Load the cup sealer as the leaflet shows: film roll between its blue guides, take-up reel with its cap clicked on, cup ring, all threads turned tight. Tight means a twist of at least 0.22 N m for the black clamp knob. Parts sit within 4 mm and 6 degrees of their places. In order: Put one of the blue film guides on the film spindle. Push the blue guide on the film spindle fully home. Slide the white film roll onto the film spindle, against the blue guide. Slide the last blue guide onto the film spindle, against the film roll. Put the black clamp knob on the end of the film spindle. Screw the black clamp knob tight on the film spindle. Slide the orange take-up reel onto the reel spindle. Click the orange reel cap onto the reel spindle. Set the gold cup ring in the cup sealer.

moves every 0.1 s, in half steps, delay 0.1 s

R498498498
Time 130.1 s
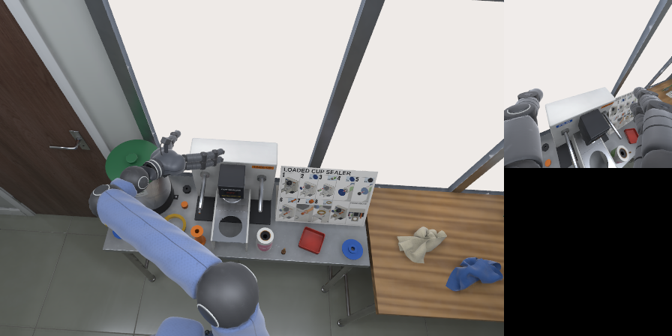C560 R460742411554543573583487445152t500408677i515590678m485590678e493674281

R498496498
R500490498e500494502
R499482496e502486502
R499476496e503478504
R497472496e501474504
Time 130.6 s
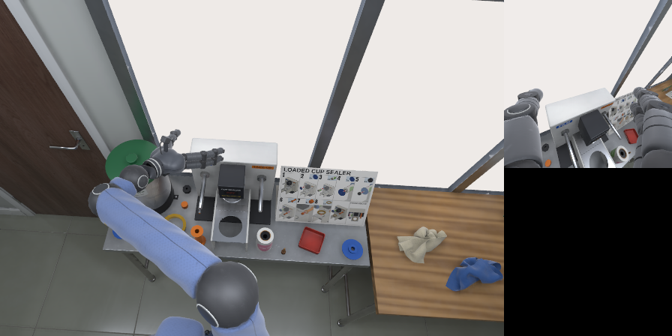C560 R460740412554543573583487445152t500408677i515590678m485590678e493673281

R498464498e501466504
R498458498e501460504
R500452498e501456504
R499446496e502456502
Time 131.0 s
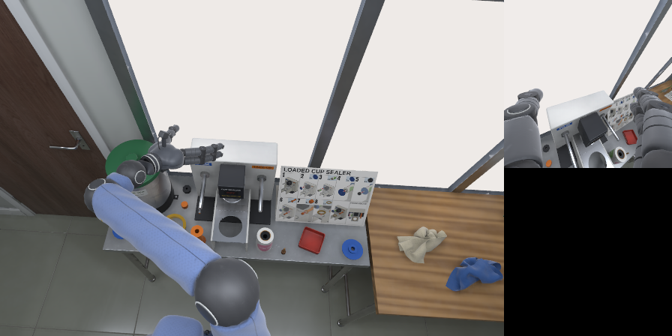C560 R460733412554543573583487446152t500408677i515590678m485590678e493666281

R499446496e502458500
R498452498e500460502
R498456498e501460504
R498456498e501460504
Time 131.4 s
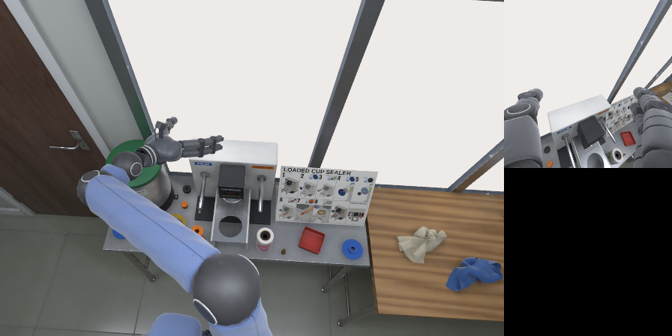C560 R460722411554543573583487446152t500408677i515590678m485590678e493656281

R499456496e500460502
R499458496e501460504
R499456496e501460504
R498458498e501460504
